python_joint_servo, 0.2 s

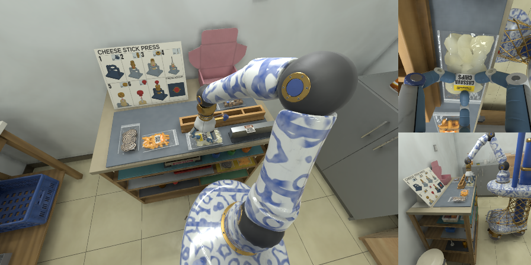R joints 14 22 42 120 -19 45 -129, 413 147 832, -1 2 -100, -98 21 1, 37, tips 0 -26 133, 23 15 132, -22 13 132. Torso joints 424. Base. Camera 12 154 1438, 58 2 -82, 4 -100 0
arm.servo_j([0.243, 0.383, 0.726, 2.089, -0.327, 0.783, -2.248])
arm.gripper.move(0.037)
arm.move_thumb(0.000, -0.026, 0.133)
arm.move_index(0.023, 0.015, 0.132)
arm.move_middle(-0.022, 0.013, 0.132)
torso.move(0.424)
base.move(0.000, 0.000, 0.000)

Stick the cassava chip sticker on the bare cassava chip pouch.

arm.servo_j([0.243, 0.384, 0.726, 2.090, -0.328, 0.782, -2.248])
arm.gripper.move(0.050)
arm.move_thumb(0.000, -0.033, 0.135)
arm.move_index(0.030, 0.017, 0.135)
arm.move_middle(-0.029, 0.017, 0.135)
